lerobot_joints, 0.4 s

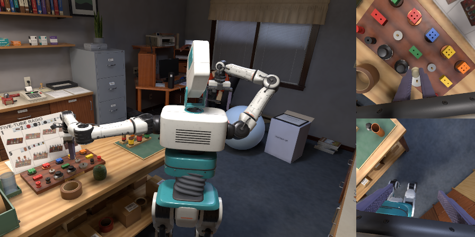R joints 148 36 -108 102 -42 98 -117, 341 -150 406, 0 0 -100, 0 -100 0, 128. L joints 92 124 -94 87 -90 88 -111, 122 703 108, 0 -1 -100, 96 27 0, 21. Torso joints 381. Base. Camera -1086 44 884, 93 3 -37, 5 -100 5
{"right_j1.pos": 148.1, "right_j2.pos": 35.5, "right_j3.pos": -108.4, "right_j4.pos": 102.4, "right_j5.pos": -41.6, "right_j6.pos": 98.4, "right_j7.pos": -117.3, "right_grip.pos": 100, "left_j1.pos": 91.9, "left_j2.pos": 124.0, "left_j3.pos": -93.9, "left_j4.pos": 87.1, "left_j5.pos": -90.4, "left_j6.pos": 87.8, "left_j7.pos": -111.4, "left_grip.pos": 16, "t1.pos": 381.0, "forward.pos": 0.0, "left.pos": 0.0, "turn_left.pos": 0.0}

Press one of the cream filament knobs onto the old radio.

{"right_j1.pos": 148.3, "right_j2.pos": 35.3, "right_j3.pos": -108.2, "right_j4.pos": 101.8, "right_j5.pos": -41.4, "right_j6.pos": 98.9, "right_j7.pos": -117.5, "right_grip.pos": 100, "left_j1.pos": 91.5, "left_j2.pos": 118.9, "left_j3.pos": -93.5, "left_j4.pos": 62.2, "left_j5.pos": -89.8, "left_j6.pos": 87.9, "left_j7.pos": -131.2, "left_grip.pos": 0, "t1.pos": 378.0, "forward.pos": 0.0, "left.pos": 0.0, "turn_left.pos": 0.0}
